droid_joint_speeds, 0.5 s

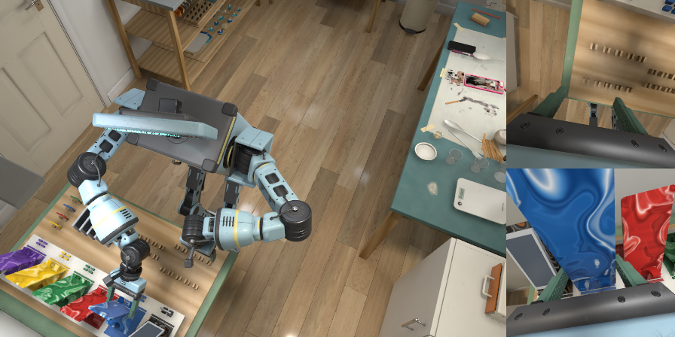R joints 141 -6 -125 72 72 -56 94, 683 43 140, 74 -4 -67, -5 -100 0, 81. L joints 146 50 -108 124 106 -82 67, 418 207 149, 3 -1 -100, -6 -100 1, 86. Torso joints 395. Base. Camera 726 548 1417, -47 -21 -86, -38 92 -1

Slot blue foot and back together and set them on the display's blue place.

[-0.24, -0.05, 0.11, -0.38, 0.28, -0.03, -0.44, 0.36, 0.00, 0.00, 0.00, 0.00, 0.00, 0.00, 0.00, 0.21, 0.000, 0.000, 0.000, 0.000]
